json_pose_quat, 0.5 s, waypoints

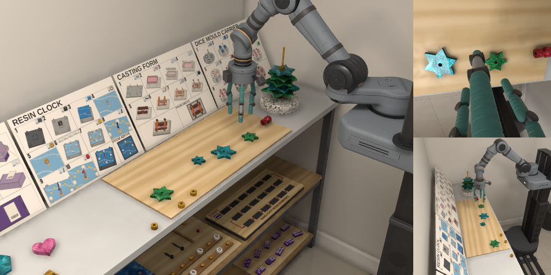R 570 85 129, 0 0 -100, 60 -80 0, 71. Base. Camera -415 1504 1075, 54 -66 -52, -78 -63 1
{"arm": {"position": [0.570, 0.085, 0.129], "rotation": [0.001, 0.948, 0.318, -0.001], "gripper": 0.071}, "base": [0.000, 0.000, 0.000]}

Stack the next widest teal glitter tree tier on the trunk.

{"arm": {"position": [0.563, 0.191, 0.085], "rotation": [-0.002, 0.940, 0.341, 0.000]}}
